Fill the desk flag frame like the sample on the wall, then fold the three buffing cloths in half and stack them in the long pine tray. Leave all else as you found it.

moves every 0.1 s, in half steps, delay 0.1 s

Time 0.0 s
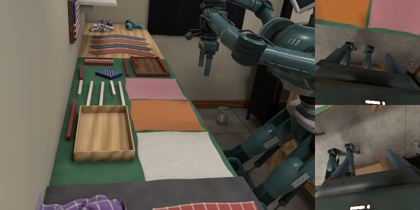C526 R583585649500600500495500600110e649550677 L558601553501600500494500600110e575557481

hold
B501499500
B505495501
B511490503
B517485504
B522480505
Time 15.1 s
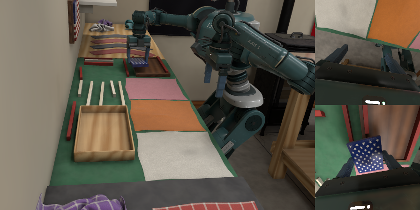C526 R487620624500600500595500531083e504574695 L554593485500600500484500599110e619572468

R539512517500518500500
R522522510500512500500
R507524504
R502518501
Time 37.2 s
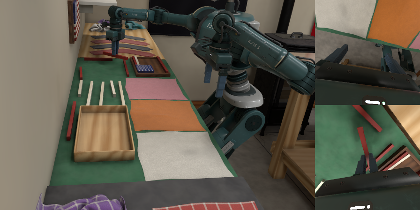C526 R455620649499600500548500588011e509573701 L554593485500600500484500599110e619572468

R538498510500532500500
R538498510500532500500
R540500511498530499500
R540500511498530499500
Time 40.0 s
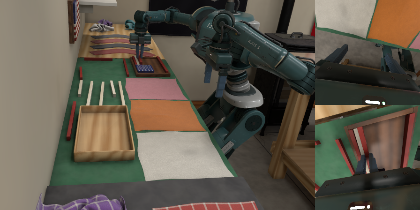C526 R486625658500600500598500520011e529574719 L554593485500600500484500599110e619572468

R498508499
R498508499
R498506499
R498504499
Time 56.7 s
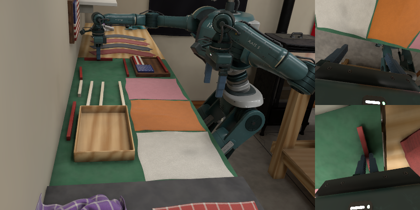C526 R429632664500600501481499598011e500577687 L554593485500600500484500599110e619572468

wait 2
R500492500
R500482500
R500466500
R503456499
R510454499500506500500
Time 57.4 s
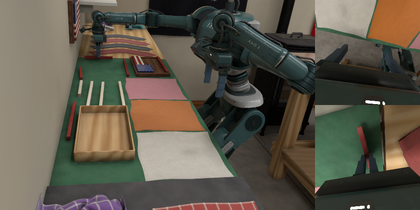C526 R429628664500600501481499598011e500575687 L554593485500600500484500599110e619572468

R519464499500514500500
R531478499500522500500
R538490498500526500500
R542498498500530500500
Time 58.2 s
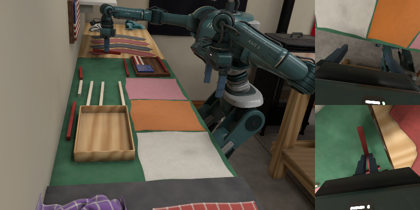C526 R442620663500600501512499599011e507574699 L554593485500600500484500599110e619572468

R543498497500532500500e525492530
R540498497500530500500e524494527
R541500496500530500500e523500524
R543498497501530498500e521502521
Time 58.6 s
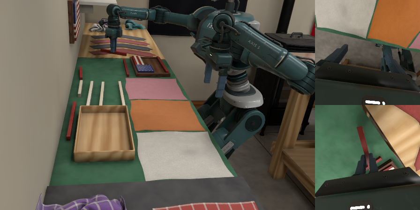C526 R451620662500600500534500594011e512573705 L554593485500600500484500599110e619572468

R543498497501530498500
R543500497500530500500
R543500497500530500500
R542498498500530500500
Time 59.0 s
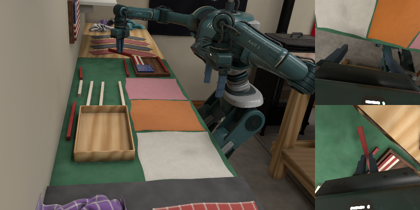C526 R460620661500600500554500584011e517573709 L554593485500600500484500599110e619572468

R541498496498530499500
R543500497498530499500
R543500497500532500500
R543498497501530498500
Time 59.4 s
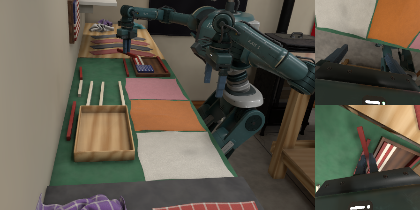C526 R469619661500600500572500570011e522573714 L554593485500600500484500599110e619572468

R541498496501530498500
R543500497500530500500
R543500497500530500500
R543498497500530500500
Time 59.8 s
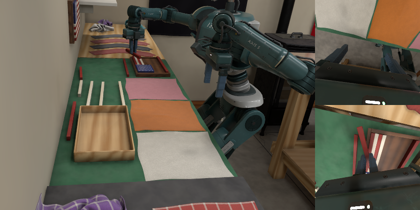C526 R478619660500600500585500552011e526573717 L554593485500600500484500599110e619572468

R541498496500530500500
R542500498500530500500
R540502497500530500500
R531508497500524500500
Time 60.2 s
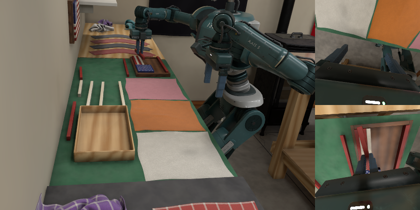C526 R488619659500600500595500532011e531572720 L554593485500600500484500599110e619572468

R522518498500516500500
R512522500
R503518499
R500510500
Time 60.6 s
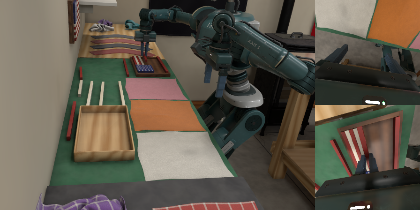C526 R493622659500600500598501519011e534573721 L554593485500600500484500599110e619572468

R500504500
hold
hold
R500502500
R500504500
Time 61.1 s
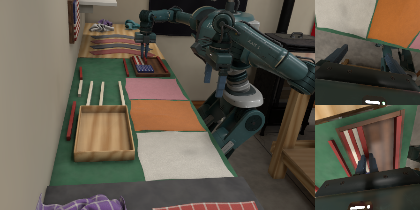C526 R493623659500600500598500519011e534573721 L554593485500600500484500599110e619572468

R498508499
R496508500
R496510500
R498508499
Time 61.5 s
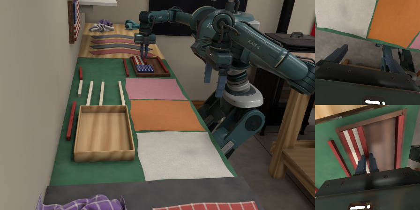C526 R492625659500600500598500519011e534573721 L554593485500600500484500599110e619572468

R500508500
R500508500
R498508499
R497506498
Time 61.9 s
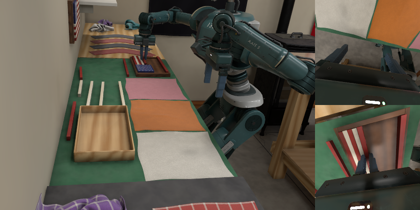C526 R492627658500600500598500520011e534574721 L554593485500600500484500599110e619572468

hold
R497502501
hold
hold
R500500500
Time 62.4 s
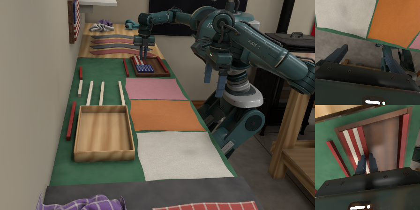C526 R492627658500600500598500520011e533574721 L554593485500600500484500599110e619572468

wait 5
R500500500500500500510
hold
hold
hold
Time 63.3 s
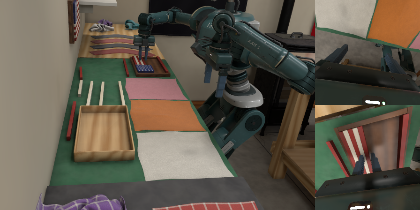C526 R492627658500600500598500520021e533574721 L554593485500600500484500599110e619572468

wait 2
R500494500
R500486500500500500503
R500472500
R500462500
R501456498
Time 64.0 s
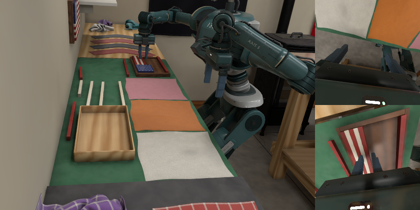C526 R492624658500600500598500519024e533574721 L554593485500600500484500599110e619572468

R503458499
R500468500
R499480502
hold
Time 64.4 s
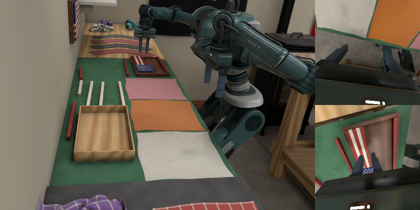C526 R492616658499600500598501519024e532572721 L554593485500600500484500599110e619572468

R500498500
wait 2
R500500500 B500501500
B501504500
B502509500
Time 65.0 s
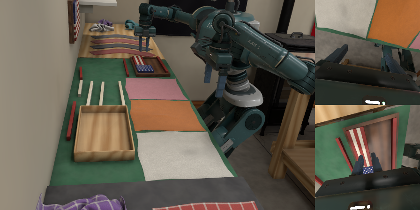C526 R492615658500600500598500519024e532572720 L554593485500600500484500599110e619572468

B502514500
B503519500
B504523500
B505527500
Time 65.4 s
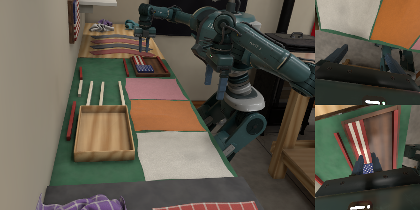C526 R492615653500600500598500519024e532572715 L554593480500600500484500599110e619572463

B505530500
B505533500
B506535500
B507537500
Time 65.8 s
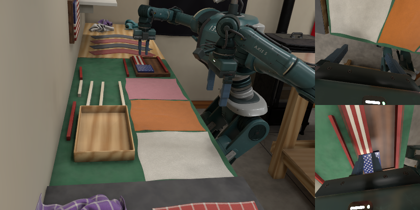C526 R492615640500600500598500519024e532572702 L554593467500600500484500599110e619572450

B507538500
B506538499
B506538499
B506537500
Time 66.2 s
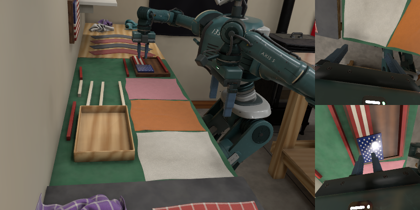C526 R491615624500600500598500519024e532572686 L554593451500600500484500599110e619572434

B506536500
B506533500
B505530500
B505527500
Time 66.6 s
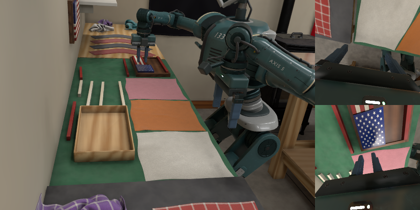C526 R492615609500600500598500519024e532572671 L554593435500600500484500599110e619572418

B504524500
B503519500
B502515500
B502510500
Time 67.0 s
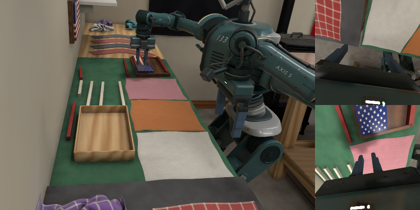C526 R491615598500600500598500519024e532572660 L554594425500600500484500599110e619572408

B501505500
hold
hold
hold
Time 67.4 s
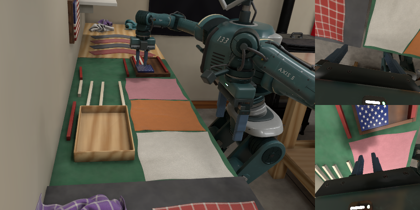C526 R491615595500600500598500519024e532572658 L554593422500600500484500599110e619572405

hold
R491500495
R484500488499500502500
R466500479500500504500
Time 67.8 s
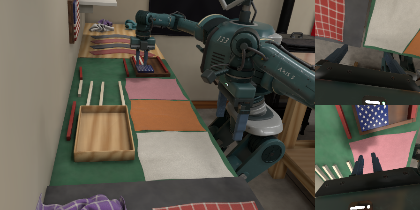C526 R491615595499600500598501519024e531572657 L554593422500600500484500599110e619572405

R451502468500500504500
R436502459499502506500
R430502454499502506500
R426500452498502508500
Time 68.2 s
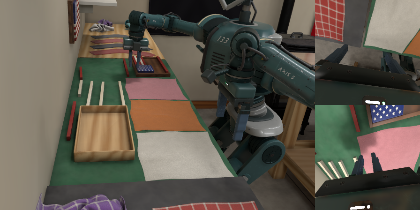C526 R481615589496600499598504519024e523573652 L554593422500600500484500599110e619572405

R426500452498500508500
R426500452498500508500
R425502453498500508500
R425502453500502509500
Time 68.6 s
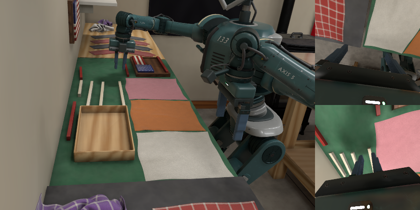C526 R465615579492600498598509518024e511574641 L554593422500600500484500599110e619572405

R426500452500502509500
R424500451498500508500
R425500453498500508500
R425500453498502508500
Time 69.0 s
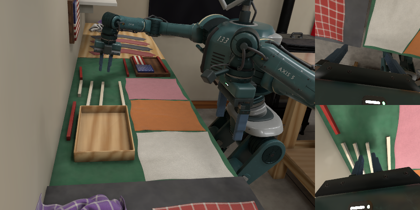C526 R449616569486599498598514517024e502575628 L554593422500600500484500599110e619572405

R428502453498502508500
R436516459498500508500
R446530470499500506500
R461546483
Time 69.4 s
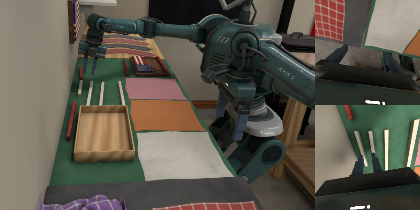C526 R435617559482598497597519516024e496574615 L554593422500600500484500599110e619572405

R477554492
R488546498
R494528499
R497514501
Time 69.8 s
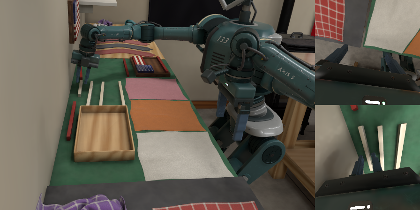C526 R429627557480598497597520516024e494578609 L554593422500600500484500599110e619572405

hold
hold
hold
R498504499
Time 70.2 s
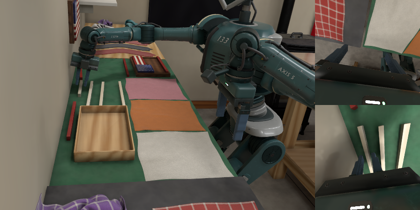C526 R428628557480598496597520516024e494579609 L554593422500600500484500599110e619572405

R498508499
R498512499
R497512498
R497512498
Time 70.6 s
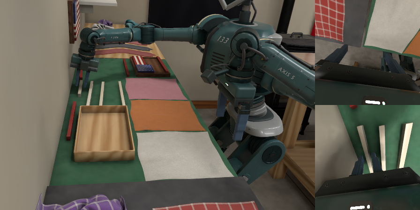C526 R428630557480598496597520516024e494580609 L554593422500600500484500599110e619572405

R498508499
hold
hold
R500500500500500500496
hold
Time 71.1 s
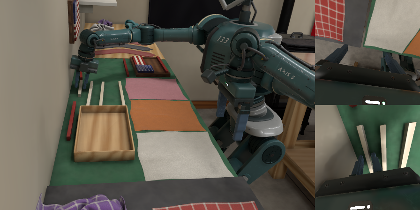C526 R428632556480598496597520516024e494580608 L554593422500600500484500599110e619572405

R500500500500500500496
R500500500500500500496
R500500500500500500496
R500500500500500500496
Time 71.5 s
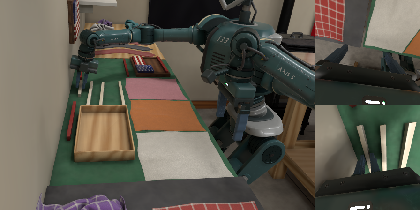C526 R428632556480598496597520516014e494580608 L554593422500600500484500599110e619572405

R500500500500500500496
R500500500500500500497
hold
R500500500500500500497
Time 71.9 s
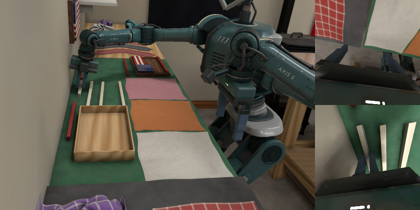C526 R428631556480598496597520516012e494580608 L554593422500600500484500599110e619572405

hold
hold
R502494501
R503484502
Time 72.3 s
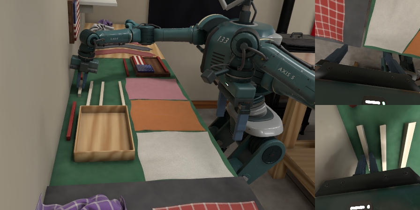C526 R428631556480598496597520516011e494580608 L554593422500600500484500599110e619572405

R506468501
R510456503
R517456514
R526464528
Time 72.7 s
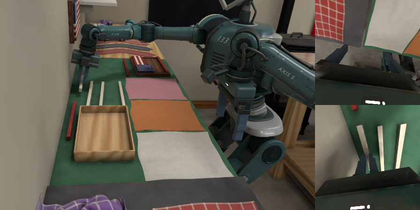C526 R429624557480598497597521516011e494578610 L554593422500600500484500599110e619572405

R532478545
R534490554
R537498560
R539500561
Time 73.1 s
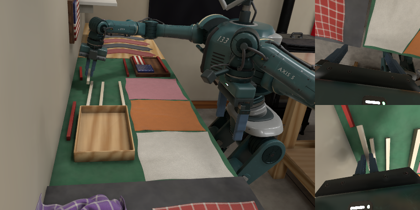C526 R436620567480598496596521516011e498576621 L554593422500600500484500599110e619572405

R539500561
R538500558
R537498560
R537498560501498498500
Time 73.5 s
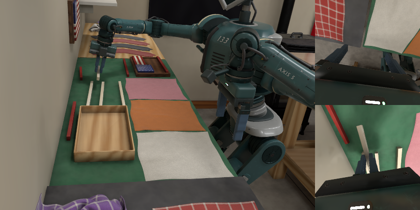C526 R445620579480598496597520516011e506577634 L554593422500600500484500599110e619572405

R539500561e546490553
R539500561
R539498561
R538498558
